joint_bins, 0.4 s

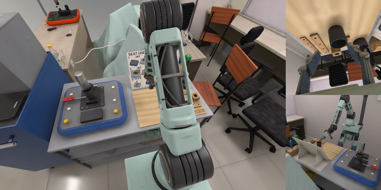R joints -1 44 -8 114 -64 39 143, 462 -218 126, -1 -64 -77, 100 -1 -1, 83. Torso joints 390. Base. Camera -6 117 770, 61 -14 -78, -23 -97 0

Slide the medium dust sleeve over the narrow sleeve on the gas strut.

140 141 123 111 126 120 118 153 128 128 128 128
